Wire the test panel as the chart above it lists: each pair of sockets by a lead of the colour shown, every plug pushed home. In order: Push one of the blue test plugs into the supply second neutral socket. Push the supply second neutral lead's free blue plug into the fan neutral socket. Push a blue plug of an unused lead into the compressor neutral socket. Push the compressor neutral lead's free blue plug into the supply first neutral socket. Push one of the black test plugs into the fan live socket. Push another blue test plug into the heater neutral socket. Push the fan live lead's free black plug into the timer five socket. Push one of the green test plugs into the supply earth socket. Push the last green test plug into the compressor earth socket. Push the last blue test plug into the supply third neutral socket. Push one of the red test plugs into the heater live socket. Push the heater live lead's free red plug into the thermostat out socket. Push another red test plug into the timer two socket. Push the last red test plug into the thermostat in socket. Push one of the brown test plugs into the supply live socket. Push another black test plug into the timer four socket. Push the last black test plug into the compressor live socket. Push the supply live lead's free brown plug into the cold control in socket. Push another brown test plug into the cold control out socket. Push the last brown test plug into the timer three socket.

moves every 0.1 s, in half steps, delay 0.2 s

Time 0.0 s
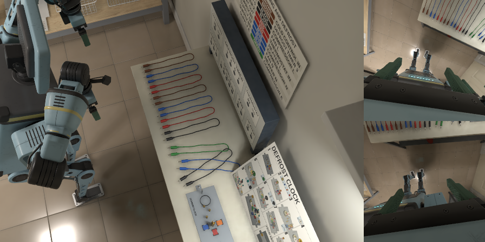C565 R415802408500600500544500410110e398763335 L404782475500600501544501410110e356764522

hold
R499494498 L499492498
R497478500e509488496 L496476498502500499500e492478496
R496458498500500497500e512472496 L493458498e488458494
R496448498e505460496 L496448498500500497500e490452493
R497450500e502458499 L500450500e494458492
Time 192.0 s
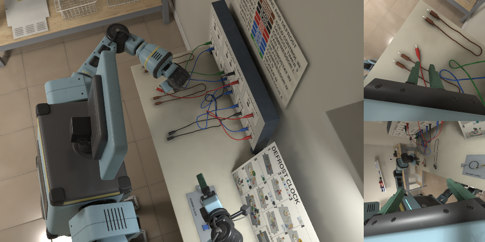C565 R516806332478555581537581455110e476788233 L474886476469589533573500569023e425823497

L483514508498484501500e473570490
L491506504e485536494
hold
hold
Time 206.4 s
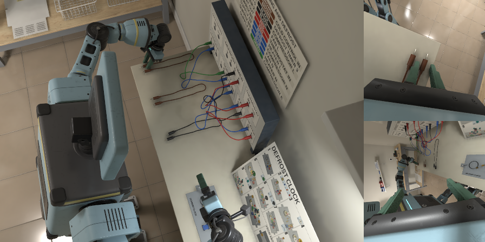C565 R516806332478555581537581455110e476788233 L449900515456588479457500590027e405824502

hold
hold
hold
hold
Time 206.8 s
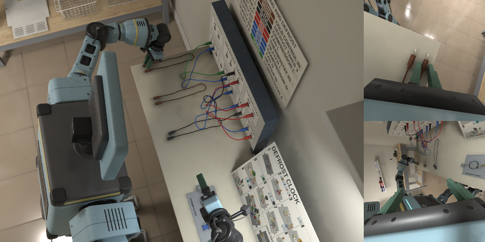C565 R516806332478555581537581455110e476788233 L449900515456588479457500590012e405824502

hold
L498492501
L500480500500498500500
L511460494500488500500
L522448486500474500500
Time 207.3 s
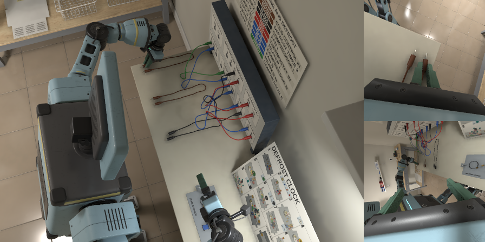C565 R516806332478555581537581455110e476788233 L449898515456588479457500590012e404823502

L539442476498454501500
L554440469498438501500
L564440465500430500500
L565442464500426500500
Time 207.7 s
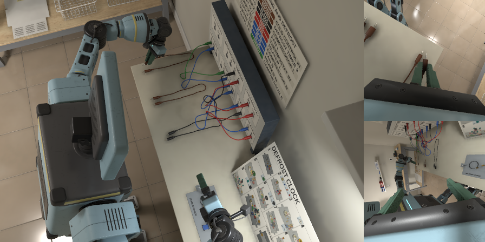C565 R516805332478555581537581455110e476788233 L455887511463588468434500575012e406821502

L565452466497426500500
L566462471497426500500e498486501
L565472476500424500500
L562480483500424500500
